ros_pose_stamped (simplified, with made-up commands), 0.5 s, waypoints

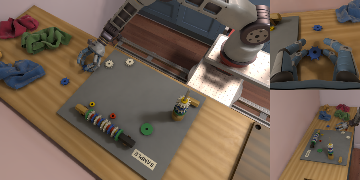R 752 -646 27, 89 -15 -44, -17 -99 0, 47, tips 18 -32 147, 18 32 147, -18 32 147, -18 -32 147. Base. Camera 1074 -55 853, -37 -30 -88, -57 82 -4
pose: {position: {x: 0.7516, y: -0.6463, z: 0.0275}, orientation: {x: 0.845, y: -0.070, z: 0.528, w: 0.045}}
gripper: {position: 0.0472}
thumb: {thumb_x: 0.0184, thumb_y: -0.0316, thumb_z: 0.1468}
index: {index_x: 0.0184, index_y: 0.0316, index_z: 0.1467}
middle: {middle_x: -0.0184, middle_y: 0.0315, middle_z: 0.1468}
ring: {ring_x: -0.0184, ring_y: -0.0318, ring_z: 0.1467}
base: {forward: 0.0000, left: 0.0000, turn_left: 0.000}

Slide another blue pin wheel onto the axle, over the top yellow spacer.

pose: {position: {x: 0.7513, y: -0.6468, z: 0.0255}, orientation: {x: 0.838, y: -0.070, z: 0.539, w: 0.046}}
gripper: {position: 0.0330}
thumb: {thumb_x: 0.0184, thumb_y: -0.0228, thumb_z: 0.1468}
index: {index_x: 0.0184, index_y: 0.0229, index_z: 0.1467}
middle: {middle_x: -0.0184, middle_y: 0.0225, middle_z: 0.1467}
ring: {ring_x: -0.0184, ring_y: -0.0228, ring_z: 0.1467}
